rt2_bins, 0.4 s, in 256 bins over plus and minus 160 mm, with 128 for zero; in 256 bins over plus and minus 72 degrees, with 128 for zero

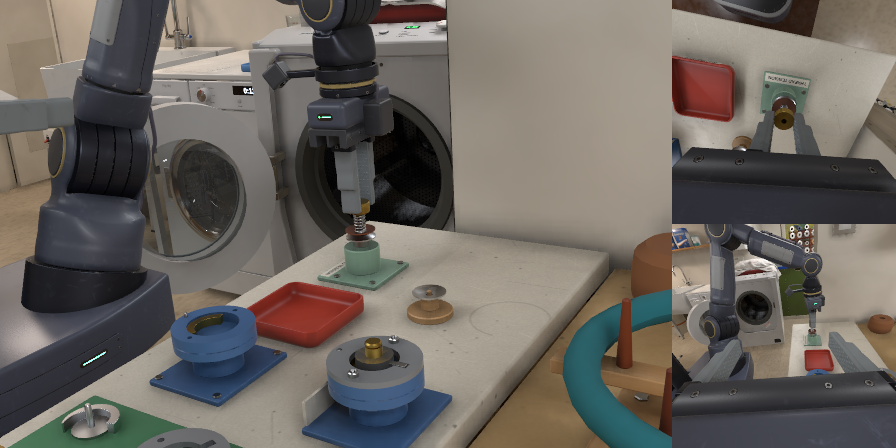R 399 -115 274, -18 97 -15, 98 17 -3, 110. L 440 270 94, 1 0 -100, -15 99 0, 24. Camera 975 -435 368, -60 74 -32, 79 60 -8

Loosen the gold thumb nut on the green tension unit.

0 128 128 128 128 128 128 0 128 128 128 128 128 218 254
